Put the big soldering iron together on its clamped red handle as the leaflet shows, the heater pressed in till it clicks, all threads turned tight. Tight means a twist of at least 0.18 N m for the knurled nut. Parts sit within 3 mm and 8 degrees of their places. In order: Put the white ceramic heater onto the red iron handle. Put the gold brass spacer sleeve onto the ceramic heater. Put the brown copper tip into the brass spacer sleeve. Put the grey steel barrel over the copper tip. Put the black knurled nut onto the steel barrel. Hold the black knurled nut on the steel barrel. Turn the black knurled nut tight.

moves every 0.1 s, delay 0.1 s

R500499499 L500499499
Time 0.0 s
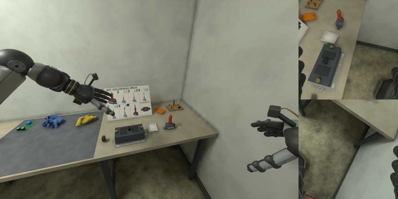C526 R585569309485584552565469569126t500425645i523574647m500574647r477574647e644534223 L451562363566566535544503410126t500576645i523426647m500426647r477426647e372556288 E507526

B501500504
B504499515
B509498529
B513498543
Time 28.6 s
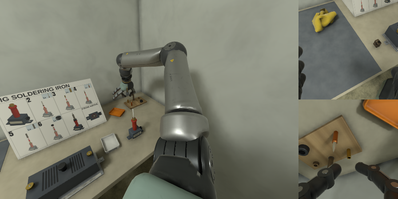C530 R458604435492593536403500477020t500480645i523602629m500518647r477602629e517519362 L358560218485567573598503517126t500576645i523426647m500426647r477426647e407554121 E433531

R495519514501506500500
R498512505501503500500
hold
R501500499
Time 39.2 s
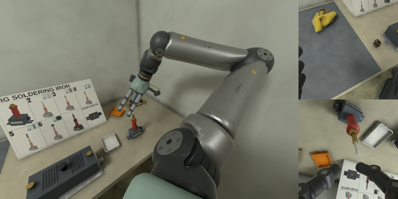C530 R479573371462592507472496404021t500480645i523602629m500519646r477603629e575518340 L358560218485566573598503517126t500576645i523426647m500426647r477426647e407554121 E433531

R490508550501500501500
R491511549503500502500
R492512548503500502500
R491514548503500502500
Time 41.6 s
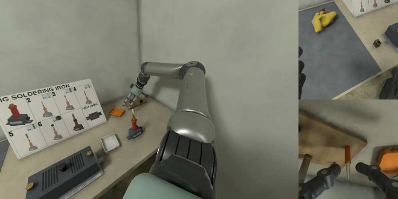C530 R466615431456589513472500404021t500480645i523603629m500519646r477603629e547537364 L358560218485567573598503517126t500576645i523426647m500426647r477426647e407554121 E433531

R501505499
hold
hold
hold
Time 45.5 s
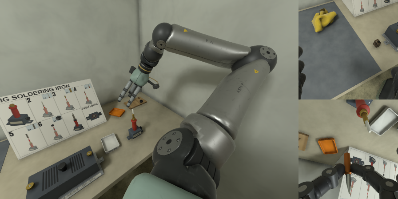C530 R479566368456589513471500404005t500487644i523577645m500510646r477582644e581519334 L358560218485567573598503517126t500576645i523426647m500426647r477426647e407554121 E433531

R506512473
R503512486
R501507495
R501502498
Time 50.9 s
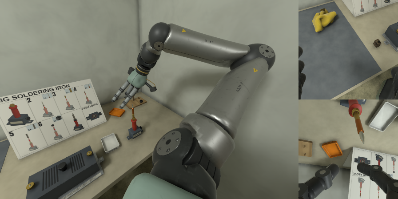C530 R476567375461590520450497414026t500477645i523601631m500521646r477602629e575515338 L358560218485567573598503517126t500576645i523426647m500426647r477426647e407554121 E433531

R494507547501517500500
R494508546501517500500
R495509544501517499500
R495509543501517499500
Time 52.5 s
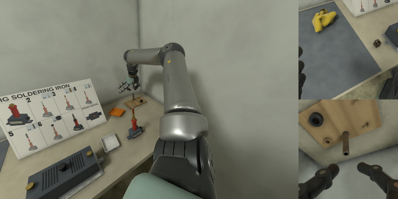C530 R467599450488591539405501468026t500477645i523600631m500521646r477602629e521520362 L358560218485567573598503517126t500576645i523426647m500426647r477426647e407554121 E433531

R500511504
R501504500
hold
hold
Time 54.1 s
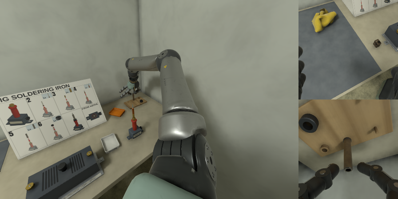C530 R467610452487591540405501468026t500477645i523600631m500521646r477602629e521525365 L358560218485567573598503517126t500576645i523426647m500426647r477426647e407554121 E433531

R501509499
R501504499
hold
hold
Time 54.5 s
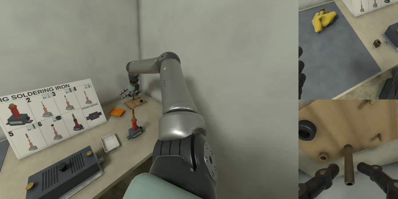C530 R467613452487591540405501468026t500477645i523600631m500521646r477602629e521526365 L358560218485567573598503517126t500576645i523426647m500426647r477426647e407554121 E433531

hold
R500498499t500503500i500502498m500497500
Rt500504500m500496500
Rt500504500m500496500
Rt500504500m500496500
Rt500504500m500496500
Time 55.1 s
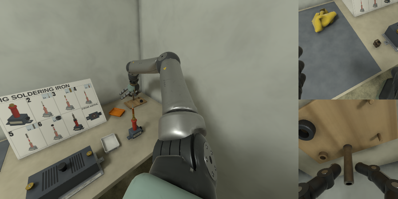C530 R467612452487591540405501468018t500481645i523600632m500517646r477602629e521526365 L358560218485567573598503517126t500576645i523426647m500426647r477426647e407554121 E433531

Rt500504500m500496500
Rt500504500m500496500
Rt500504500m500496500
Rt500502500m500500501
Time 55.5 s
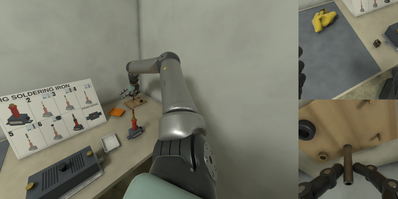C530 R467612452487591540405501468011t500485645i523600632m500514647r477602629e521526365 L358560218485567573598503517126t500576645i523426647m500426647r477426647e407554121 E433531

Rt500502499m500495498r500499501
Rt500505498i500500499m500490496r500496504
Rt500507497i500496503m500486494r500494505
R501494498i500494505m500488495r500494505
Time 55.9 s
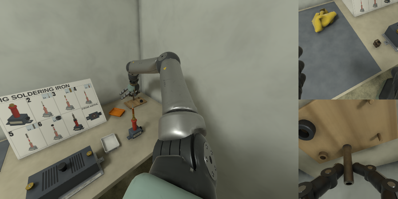C530 R467612452487591540405501468009t500485645i523597634m500512646r477600632e521526365 L358560218485567573598503517126t500576645i523426647m500426647r477426647e407554121 E433531

R501484496500499500500t500508497i500495504m500488495r500494505
R503475487500496500500i500497502r500494505
R507469473500493500500i500497502r500493505
R510467462500491501500t500508497e539483488
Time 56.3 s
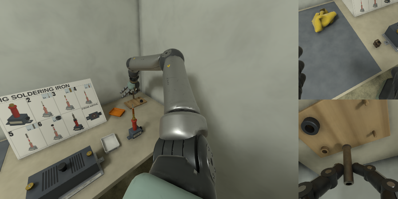C530 R468603446485591539407501462009t500486645i523590639m500512646r477592638e529521363 L358560218485567573598503517126t500576645i523426647m500426647r477426647e408554121 E433531

R511467457500489500500i500497502
R511468455500487500500r500496502
R510470455499485500500r500495503
R509471455499484500500
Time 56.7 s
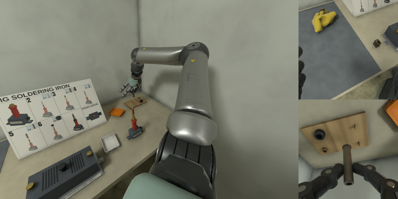C530 R471589428476590536417500444009t500486645i523588641m500512646r477587641e548516356 L358560218485567573598503517126t500576645i523426647m500426647r477426647e407554121 E433531

R509470455500484500500r500495503
R510469453500483500500e528487477
R510470453499483499500
R509471453499483500500
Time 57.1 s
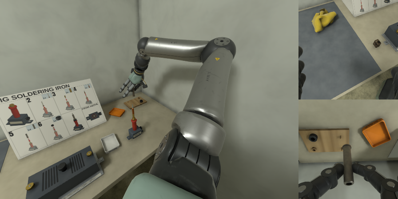C530 R475577408468590529433500426009t500486645i523588641m500512646r477582644e561512346 L358560218485567573598503517126t500576645i523426647m500426647r477426647e407554121 E433531

R508472453499483500500
R509471453499483500500
R508472453499484500500
R508473453499486500500
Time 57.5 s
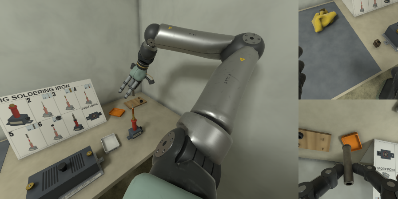C530 R478564388461590520454499411009t500486645i523587641m500512646r477582644e572510336 L358560218485567573598503517126t500576645i523426647m500426647r477426647e407554121 E433531

R507474451499487500500
R506480452499488500500
R504488453499490500500
R502498462500494500500
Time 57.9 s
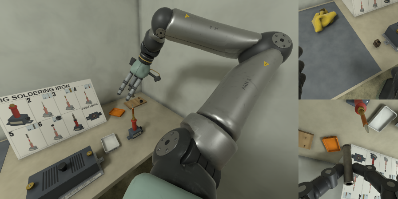C530 R480556367458590513470499405009t500486645i523587641m500512646r477582644e579511329 L358560218485567573598503517126t500576645i523426647m500426647r477426647e407554121 E433531

R501507475e507505495
R501508487499499500500
R501504496
hold
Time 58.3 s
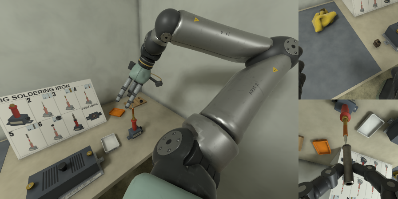C530 R481559360458590512472499404009t500486645i523587641m500512646r477582644e582513327 L358560218485567573598503517126t500576645i523426647m500426647r477426647e407554121 E433531

hold
hold
R501507500499500500500
R501514501
R502516502499500501500
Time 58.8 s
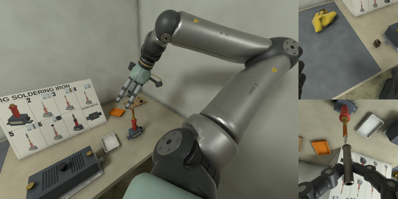C530 R481561360458590511472498404009t500486645i523587641m500512646r477582644e582514329 L358560218485567573598503517126t500576645i523426647m500426647r477426647e407554121 E433531

R502513501
R501508499
R501502499
hold
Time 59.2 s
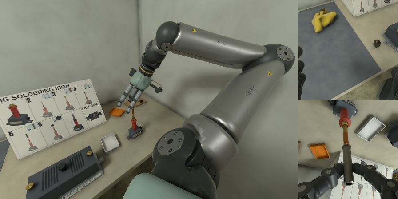C530 R481566361457590510472497404009t500486645i523587641m500512646r477582644e583517329 L358560218485567573598503517126t500576645i523426647m500426647r477426647e407554121 E433531

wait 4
R501500500
hold
R501499500
hold
hold
R501504500
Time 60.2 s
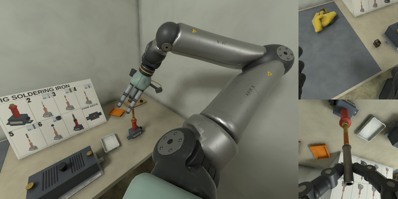C530 R481566361457590510472497404009t500486645i523587641m500512646r477582644e583517329 L358560218485567573598503517126t500576645i523426647m500426647r477426647e407554121 E433531

R501509500
R501512499
R501513499501500501500
R501514500
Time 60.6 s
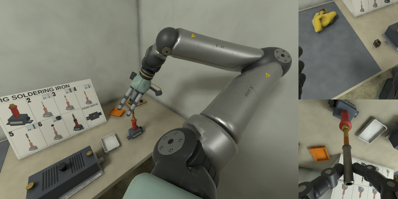C530 R481571361457589511472498404009t500486645i523587641m500512646r477582644e584520330 L358560218485567573598503517126t500576645i523426647m500426647r477426647e407554121 E433531

R502515500
R501515500
R501515499
R501514499
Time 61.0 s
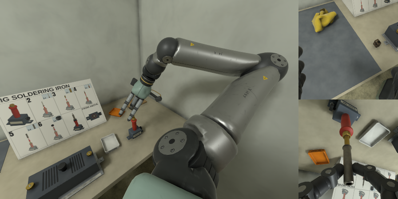C530 R481578361456589511472498404009t500486645i523587641m500512646r477582644e585523332 L358560218485567573598503517126t500576645i523426647m500426647r477426647e407554121 E433531

R501513500
R501512500
R502509499
R502504500
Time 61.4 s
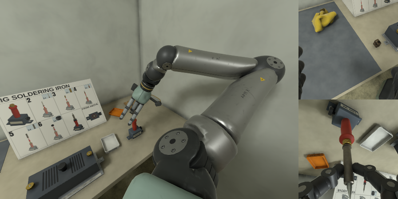C530 R481583361456589511472498404009t500486645i523587641m500512646r477582644e585525332 L358560218485567573598503517126t500576645i523426647m500426647r477426647e407554121 E433531

R501501500
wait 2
Rt500506498m500491497
Rt500502499m500497499
Rt500499500m500501500
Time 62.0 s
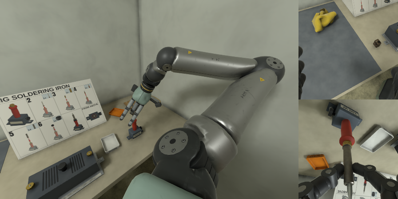C530 R481583361456589511472498404011t500485645i523587641m500514647r477582644e585525332 L358560218485567573598503517126t500576645i523426647m500426647r477426647e407554121 E433531

hold
Rt500499500
Rt500499500m500501500
Rt500497500m500503500
Rt500493500i500505497m500507500r500507496
Rt500490500i500508494m500510500r500512493
Rt500489500i500508494m500511500r500515490
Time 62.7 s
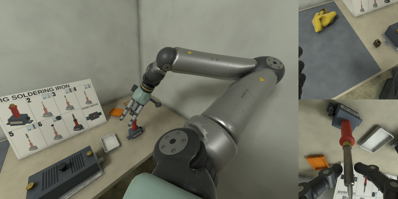C530 R481584361456589511472498404023t500479645i523591639m500520647r477587641e585525332 L358560218485567573598503517126t500576645i523426647m500426647r477426647e407554121 E433531

Ri500508494r500513490
Ri500508493r500510492
Ri500507494
Rr500504497
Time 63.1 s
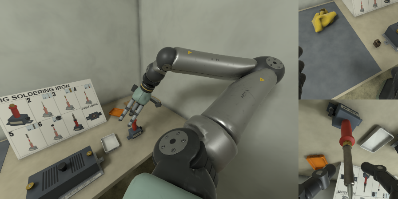C530 R481584361456589511472498404038t500472645i523599633m500527647r477601631e585525332 L358560218485567573598503517126t500576645i523426647m500426647r477426647e407554121 E433531

R501497499t500499500i500503498
R501489499i500504496
R501479500i500503497r500501499
R501467502
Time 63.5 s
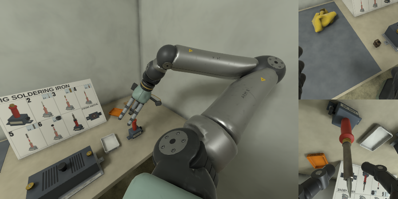C530 R481579361456589511472498404039t500471645i523602630m500527647r477601631e585523332 L358560218485567573598503517126t500576645i523426647m500426647r477426647e407554121 E433531

R500459507
R500468523r500502498
R500482540
R501495550499502498500
